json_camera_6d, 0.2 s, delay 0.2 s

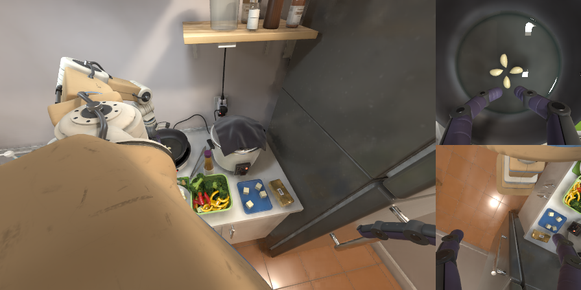R 252 162 164, 0 68 73, -58 -59 56, 126, tips 0 -74 146, 0 74 147. L -317 -2 802, 0 68 74, 22 72 -66, 16, tips 0 16 146, 0 -16 146. Base. Head 54 47. Camera 703, 0 -68 -73
{"right": {"position": [0.252, 0.162, 0.164], "rotation": [-0.813, 0.425, -0.397, -0.582, -0.594, 0.556], "gripper": 0.126, "thumb": [0.000, -0.074, 0.146], "index": [0.000, 0.074, 0.147]}, "left": {"position": [-0.317, -0.002, 0.802], "rotation": [0.975, -0.164, 0.151, 0.223, 0.717, -0.661], "gripper": 0.016, "thumb": [0.000, 0.016, 0.146], "index": [0.000, -0.016, 0.146]}, "base": [0.000, 0.000, 0.000], "head": [0.950, 0.820]}

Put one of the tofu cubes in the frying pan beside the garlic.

{"right": {"position": [0.252, 0.162, 0.163], "rotation": [-0.813, 0.426, -0.396, -0.582, -0.595, 0.555], "gripper": 0.126, "thumb": [0.000, -0.074, 0.146], "index": [0.000, 0.074, 0.147]}, "left": {"position": [-0.266, 0.023, 0.737], "rotation": [0.997, 0.061, -0.055, -0.082, 0.731, -0.678], "gripper": 0.017, "thumb": [0.000, 0.016, 0.146], "index": [0.000, -0.017, 0.146]}, "base": [0.000, 0.000, 0.000], "head": [0.949, 0.818]}
